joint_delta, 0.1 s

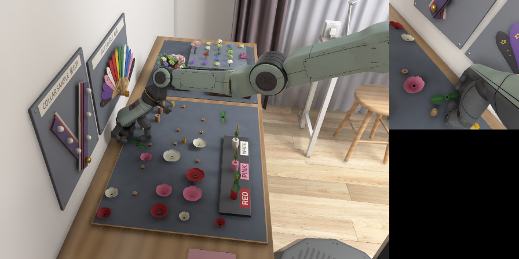R joints -6 53 25 30 -52 -50, 822 177 9, -2 4 -100, 73 68 1, 21, tips 22 28 129, 23 84 130, 8 53 89, -13 49 80. Torso joints 619. Base. Camera 205 868 809, 37 -68 -63, -86 -50 4

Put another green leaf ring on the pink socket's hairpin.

R500502496500502499494t500505500i500495500m500500499r500500500 B500500500
